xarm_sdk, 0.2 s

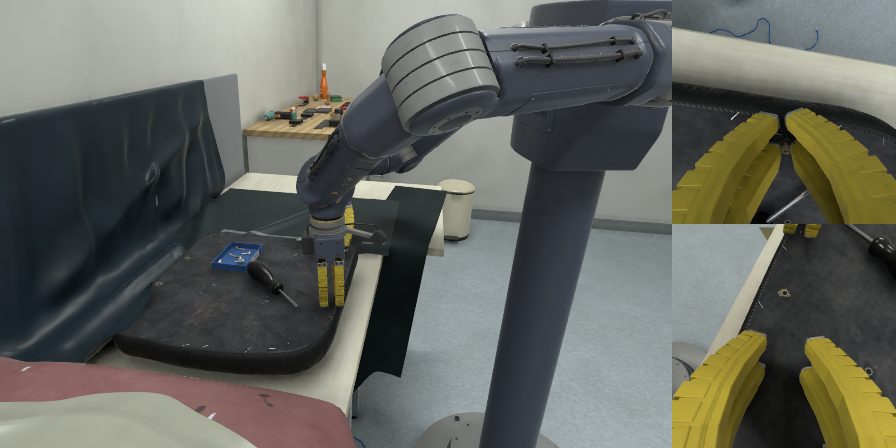R 521 3 95, 1 77 -64, 100 1 3, 31. L 529 205 83, -5 0 -100, -4 100 0, 5. Camera 548 957 563, -3 -92 -39, -100 3 1
right.set_servo_cartesian([521.2, 2.8, 95.2, 177.8, -50.3, 92.2])
right.set_gripper_position(236)
left.set_servo_cartesian([529.2, 204.7, 82.7, 179.8, -2.7, -177.8])
left.set_gripper_position(36)

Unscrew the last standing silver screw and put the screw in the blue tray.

right.set_servo_cartesian([520.8, 2.8, 89.4, 178.7, -50.2, 91.4])
right.set_gripper_position(231)
left.set_servo_cartesian([532.0, 197.6, 79.7, 179.8, -2.7, -150.3])
left.set_gripper_position(0)
